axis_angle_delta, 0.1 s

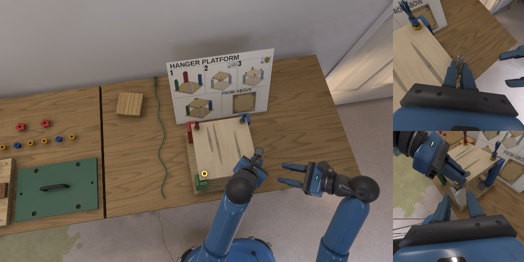R 483 -171 1089, 41 72 -56, 87 -50 0, 40. L 543 -98 1058, 46 -48 -75, -72 -69 0, 14. Base. Camera 378 134 1940, 33 -4 -94, -15 -99 -1

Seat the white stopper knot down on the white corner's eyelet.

right position: 0.0 0.0 0.0
left position: -0.4 0.3 0.2; rotation: -0.71 -0.70 -0.04 12.5; gripper: 1.2
base: 0.0 0.0 0.0
